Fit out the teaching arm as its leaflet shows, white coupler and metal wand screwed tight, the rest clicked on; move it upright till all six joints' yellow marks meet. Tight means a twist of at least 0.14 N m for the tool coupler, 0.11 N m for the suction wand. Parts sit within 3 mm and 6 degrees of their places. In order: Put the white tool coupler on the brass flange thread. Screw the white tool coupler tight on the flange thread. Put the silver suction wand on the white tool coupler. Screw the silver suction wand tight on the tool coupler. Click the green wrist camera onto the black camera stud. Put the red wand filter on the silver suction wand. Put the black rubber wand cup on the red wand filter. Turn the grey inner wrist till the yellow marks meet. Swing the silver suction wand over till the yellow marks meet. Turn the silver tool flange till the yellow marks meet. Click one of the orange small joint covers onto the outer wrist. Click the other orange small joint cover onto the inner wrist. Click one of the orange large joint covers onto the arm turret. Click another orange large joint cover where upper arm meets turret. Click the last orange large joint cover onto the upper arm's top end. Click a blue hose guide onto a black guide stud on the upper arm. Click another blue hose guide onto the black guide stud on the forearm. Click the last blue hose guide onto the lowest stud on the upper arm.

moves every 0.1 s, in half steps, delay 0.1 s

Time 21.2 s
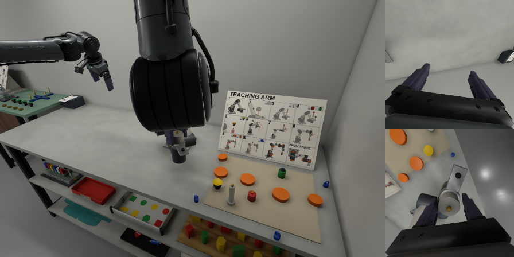C530 R482594395498600500435499424045e493519311 L386566481488591539420468551094e326514399

R500500500498500500460
R500500498498500500490
R500500498500500500490
R500500498500500500490
hold
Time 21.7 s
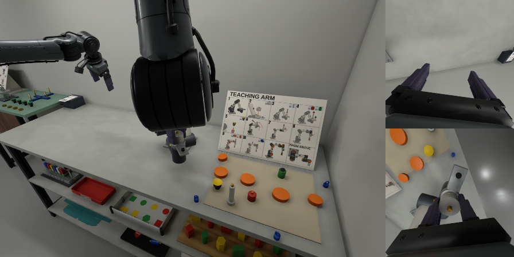C530 R482594395498600500435499424043e494519311 L386566481488591539420468551094e326514399

hold
hold
hold
hold
R500502498
R500504498498504500500
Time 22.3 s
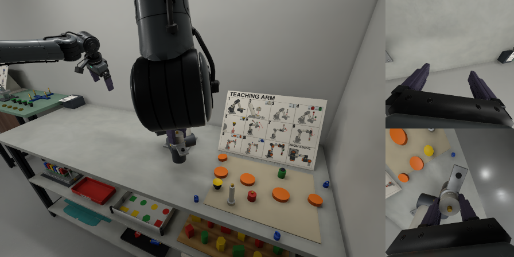C530 R482594395498600500435499424043e494519311 L386566481488591539420468551094e326514399

R500504498498526500500
R500504498498552500500
R500504498498578500500
R498504498498596500500
R498504498498604500500
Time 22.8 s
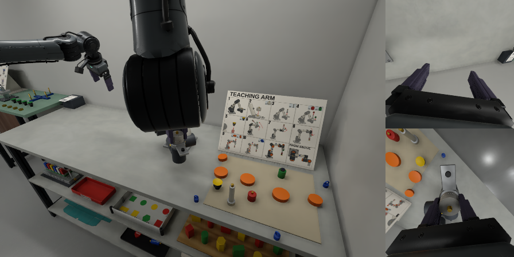C530 R482594395499600500408499460043e492518310 L386566481488591539420468551094e326514399

R498504498498606500500
R498504498498606502500
R498504498498606502500
R498504498498604502500
R498504498498604502500
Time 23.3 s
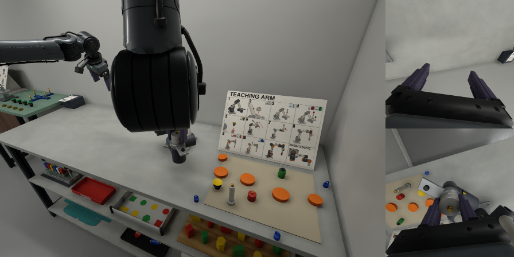C530 R482594395499600500422499563043e488517308 L386566481488591539420468551094e326514399

R496504498498604502500
R496504500498606502500
R496504500498606502500
R496504500498606502500
R496504500498606500500
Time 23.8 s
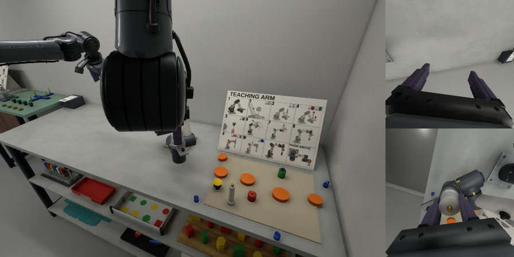C530 R482594395499600499500501600043e485518309 L386566481488591539420468551094e326514399

R496504500498604500500
R496504500500606502500
R496504500500604500500e455504517
R496504500498604500500
R498504502498606500500
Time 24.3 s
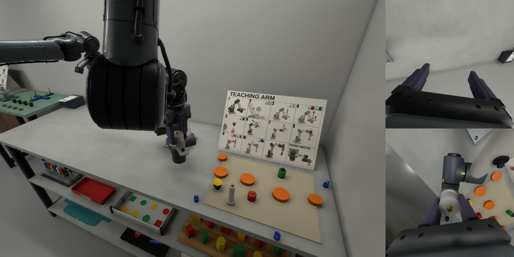C530 R482594395498600500584502555043e478520313 L386566481488591539420468551094e326513399

R498504502498606500500e430500529
R498504502498600500500
R498504502500578500500
R498504502500552500500e443494522
R498504500500528500500
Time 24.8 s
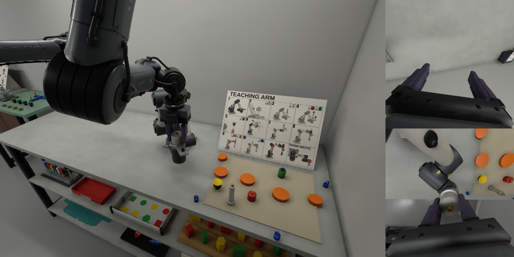C530 R482594395498600500595502470043e460520322 L386566481488591539420468551094e326514399

hold
hold
hold
R500502502
R500500502500500500514
R500500502500500500510
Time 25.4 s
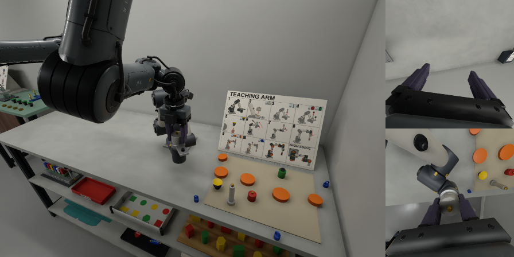C530 R482594395498600500594502465043e459520323 L386566481488591539420468551094e326514399

hold
hold
hold
hold
R500500498500496500500
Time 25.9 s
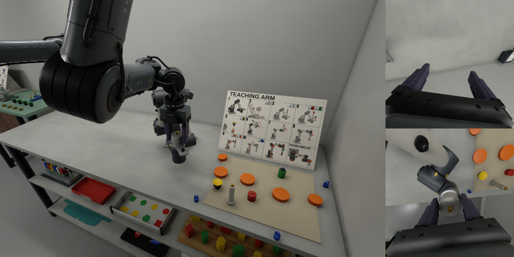C530 R482594395498600500594502465053e458520323 L386566481488591539420468551094e326514399

R500500500500474500500
R500500500500450500500
R502500500502426500500e562504471
R502500500502408502500
R502500500502402502500
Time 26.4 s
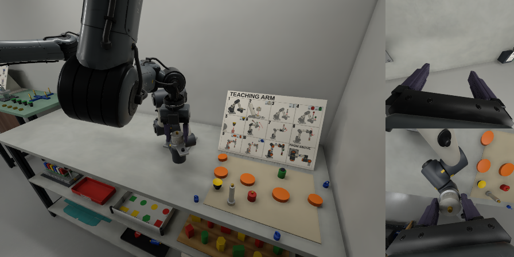C530 R482594395499600499600502510053e471521317 L386566481488591539420468551094e326514399

R500498502502400502500
R498498500502400500500
R500500500504402500500
R498500500502402502500
R498498500502402502500
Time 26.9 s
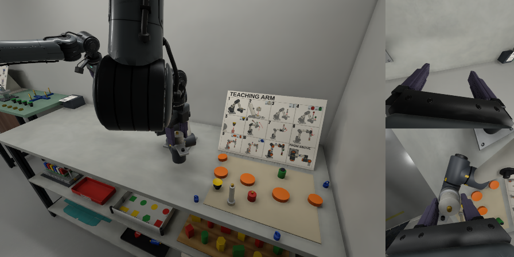C530 R482594395499600500550501587053e482519311 L386566481488591539420468551094e326514399

R500498502502402502500
R500500500502402502500
R500500500502402500500
R500500500502402500500
R500500502502402502500
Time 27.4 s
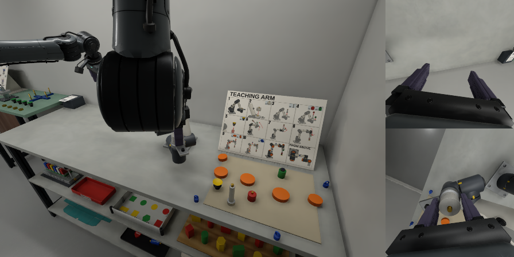C530 R482594395499600499458500591053e487518308 L386566481488591539420468551094e326514399

R498500500502402502500
R500500500502402502500
R502500500502402500500
R498500500502402500500
R500500500502400500500
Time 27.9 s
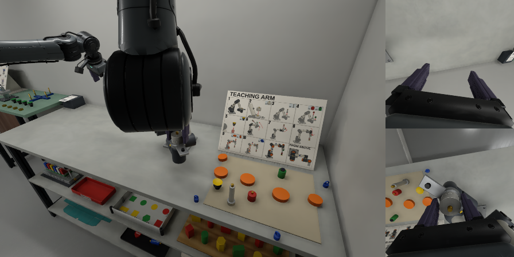C530 R482594395499600500402499518053e489517308 L386566481488591539420468551094e326514399

R500500500500402502500
R500500500500406502500
R500500500502426500500
R500500500502452500500
R500500500500478500500
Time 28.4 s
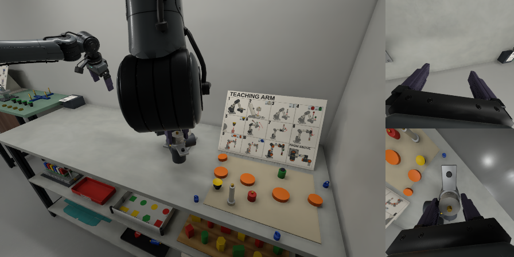C530 R482594395499600500420499441053e492518310 L386566481488591539420468551094e326514399

hold
R500500500500500500500
R500500500500500500460
R500500500500500500460
R500500500500500500460
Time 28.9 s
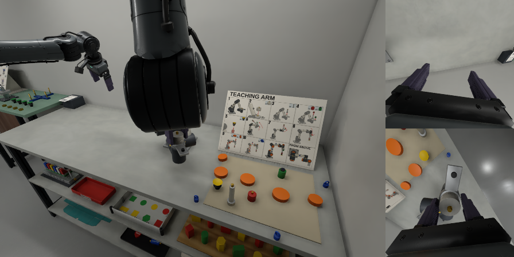C530 R482594395498600500423499436053e492518310 L386566481488591539420468551094e326514399

hold
R500500500500500500490
R500500500500500500490
R500502500500500500490
hold
R500504500500504500500
R500504500498526500500
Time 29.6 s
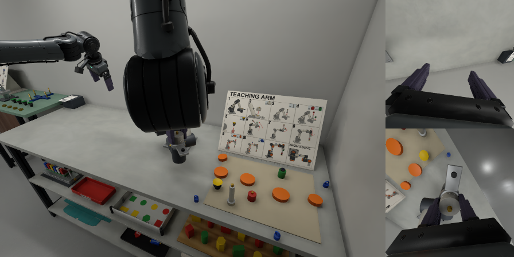C530 R482594395498600500423499436043e492518310 L386566481488591539420468551094e326514399

R500504500498552500500
R500504500498574500500
R500504500498592500500
R500504500498600500500
R500504500498602500500
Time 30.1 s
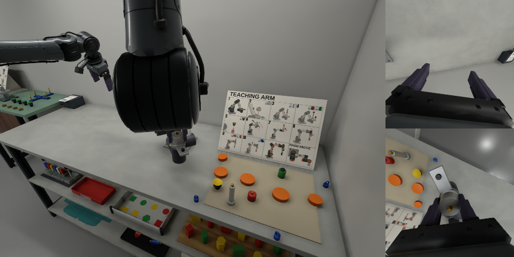C530 R482594395498600500400498503043e489517308 L386566481488591539420468551094e326514399

R500504500498602500500
R500504500498602500500
R500504500498600500500
R500504500498602500500
R500504500498602500500
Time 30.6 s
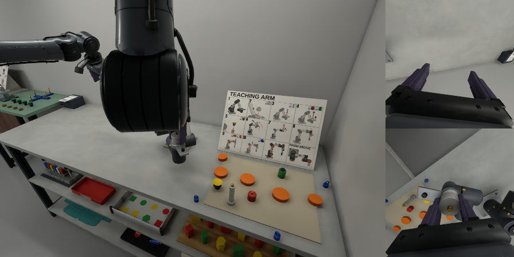C530 R482594395498600500437499577043e486517308 L386566481488591539420468551094e326514399

R500504500498602500500
R500504500498600500500
R500504500498602500500e481504509
R500504500498602500500
R500504500498600500500
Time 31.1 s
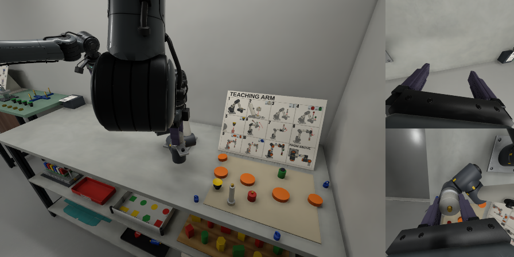C530 R482594395498600500536501593043e481519311 L386566481488591539420468551094e326514399

R500504500498600500500
R500504500498602500500
R500504500498602500500
R500504500498602500500
R500504500498602500500e430498533
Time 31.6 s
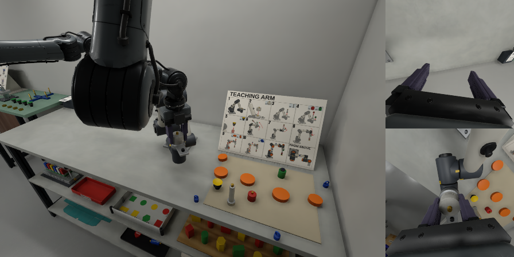C530 R482594395498600500594502534043e473520315 L386566481488591539420468551094e326514399

R500504500498598500500
R500504500498576500500
R500504500498550500500
R500504500498526500500
hold
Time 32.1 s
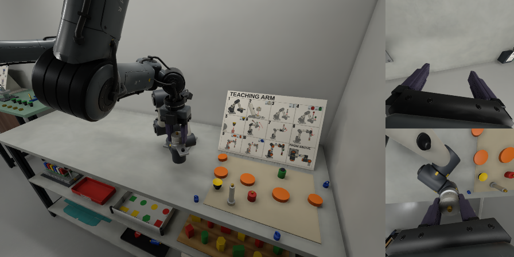C530 R482595395498600500594502466043e455519324 L386566481488591539420468551094e326514399

hold
R500502500
R500500502500500500514
R500500502500500500510
hold
hold
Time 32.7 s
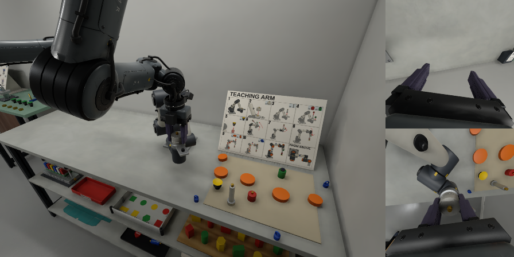C530 R482595395498600500594502466043e455519324 L386566481488591539420468551094e326514399

hold
hold
R500500498500496500500
R500500500500476500500e531506486
R500500500500450500500
R504500500502426500500
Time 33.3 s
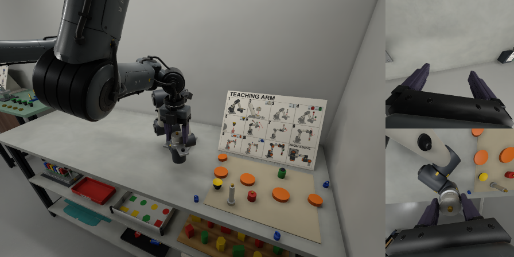C530 R482594395498600500598502479053e461520322 L386566481488591539420468551094e326514399

R500500500502408500500
R498500498502402500500
R502500500502402502500
R500500500502402502500
R500498502502402502500
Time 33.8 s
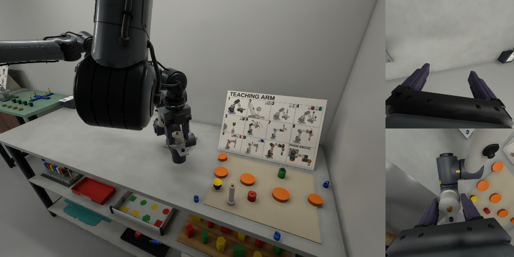C530 R482595395498600499584502554053e474520315 L386566481488591539420468551094e326514399

R498498500502402502500
R498500500502402500500
R500500500502402500500
R502498502502402502500
R498500500502402502500
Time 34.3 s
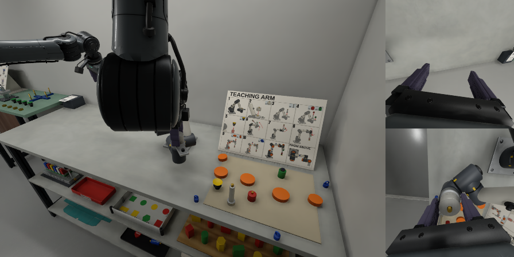C530 R482595395499600499495501600053e484518309 L386566481488591539420468551094e326514399

R498500500502402502500
R502500500502402502500
R500500500502402502500
R498500500502402500500
R500500500502402500500
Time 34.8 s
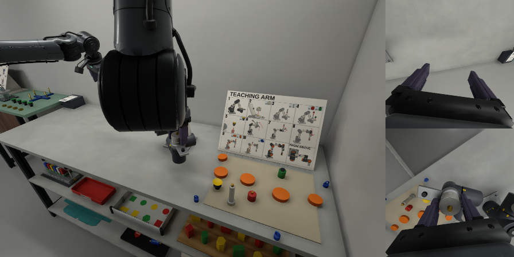C530 R482595395498600499416499554053e488517308 L386566481488591539420468551094e326514399

R502500500502400502500
R498500500502402502500
R498500500502402500500
R502500502502406500500
R502500500500428500500
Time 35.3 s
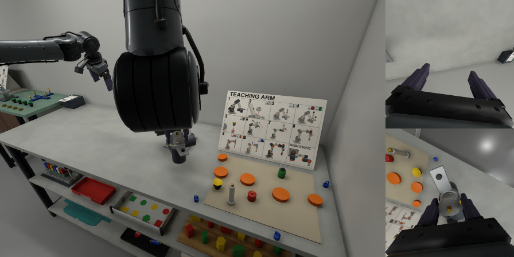C530 R482595395499600500407499462053e491518309 L386566481488591539420468551094e326514399

R498500500500452502500
R500500500500476502500
R500500500500494500500
hold
R500500500500500500460
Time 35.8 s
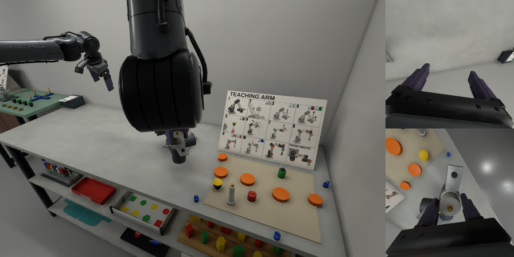C530 R482594395498600500423498436053e492518310 L386566481488591539420468551094e326514399

R498500500500500500460
R500500500500502500460
R502500500
R500500500500500500460
R500500500500500500490
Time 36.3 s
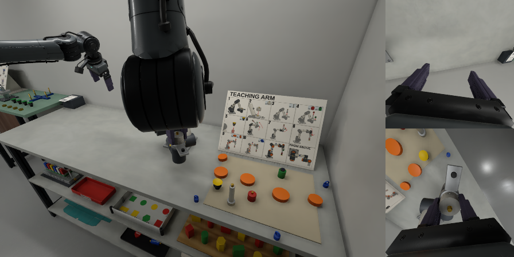C530 R482594395498600500423498436043e491518310 L386566481488591539420468551094e326514399

R500502500500500500490
R500502500500500500490
R500504500500504500500
R500504500500526500500
R500504500498550500500
R500504500498574500500
